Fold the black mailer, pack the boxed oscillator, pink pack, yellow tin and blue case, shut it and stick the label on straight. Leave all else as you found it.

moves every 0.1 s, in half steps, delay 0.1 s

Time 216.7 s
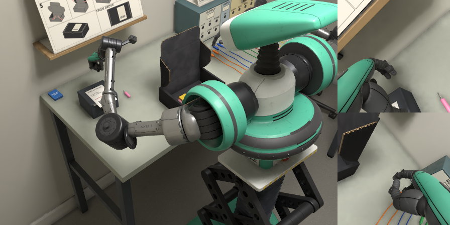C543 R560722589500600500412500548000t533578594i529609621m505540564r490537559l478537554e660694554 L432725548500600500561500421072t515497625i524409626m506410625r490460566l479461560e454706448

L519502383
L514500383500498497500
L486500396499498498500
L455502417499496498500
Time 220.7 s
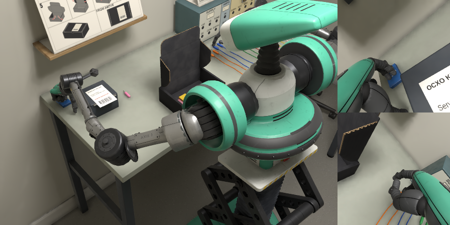C543 R560722589500600500412500548000t533578594i529609621m505540564r490537559l478537554e660694554 L395748528498600502565503424071t515497624i524409626m507413626r490460566l479461560e455710436

L443498561496490498500m500495500
L457502553
hold
L497498502
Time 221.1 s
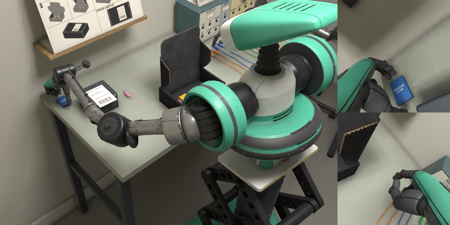C543 R560722589500600500412500548000t533578594i529609621m505540564r490537559l478537554e660694554 L388747537501600500568499427072t515497625i524409626m507411626r490460566l479461560e455706452

hold
hold
hold
hold
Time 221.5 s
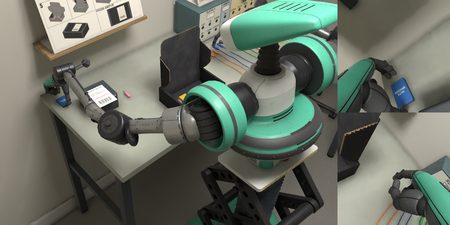C543 R560721589500600500412500548000t533578594i529609621m505540564r490537559l478537554e660694554 L388746537500600500569500427073t515497625i524409626m507410626r490460566l479461560e455706452

L503510498501498502500t500499500i500501500m500501500
L506518495504498502500t500496500m500502500l500500499
L504524495t500499500m500501500l500501500
L502520499t500496500i500502500m500502500l500500499
